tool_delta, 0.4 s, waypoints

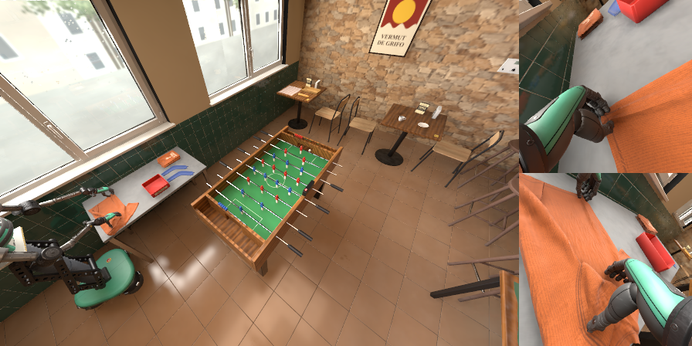R -1433 1419 750, 0 100 6, -2 -6 100, 96, tips 15 -15 122, 21 97 126, 4 97 125, -13 96 121, -27 93 108. L -1653 1421 1047, 1 100 1, -52 1 -85, 18, tips 16 -33 123, 20 -65 124, 4 -67 124, -13 -64 121, -28 -67 110. Base. Camera 1436, -4 74 67, 100 6 0

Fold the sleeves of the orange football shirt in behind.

R500505502499500500474t500516502i500500500m500500500l499503498 L500500501500500500504t499504501i500499501m500501500r500502500l500503500 B500500500
